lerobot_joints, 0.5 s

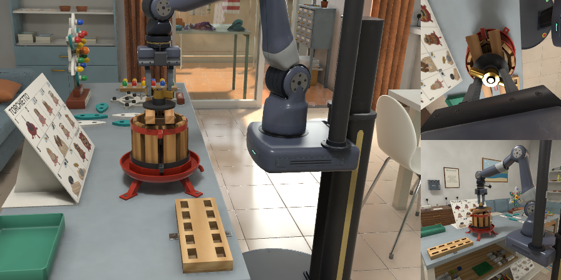R joints -20 23 82 0 74 -75, 469 149 275, 0 0 -100, -100 -8 0, 44. Torso joints 517. Base. Camera 493 1378 587, -13 -93 -35, -99 13 2
{"j1.pos": -20.0, "j2.pos": 23.5, "j3.pos": 82.2, "j4.pos": -0.2, "j5.pos": 74.2, "j6.pos": -74.7, "grip.pos": 40, "t1.pos": 517.0, "forward.pos": 0.0, "left.pos": 0.0, "turn_left.pos": 0.0}

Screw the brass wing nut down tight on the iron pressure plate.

{"j1.pos": -20.1, "j2.pos": 23.5, "j3.pos": 82.0, "j4.pos": -0.2, "j5.pos": 74.5, "j6.pos": -39.9, "grip.pos": 40, "t1.pos": 517.0, "forward.pos": 0.0, "left.pos": -0.1, "turn_left.pos": 0.0}
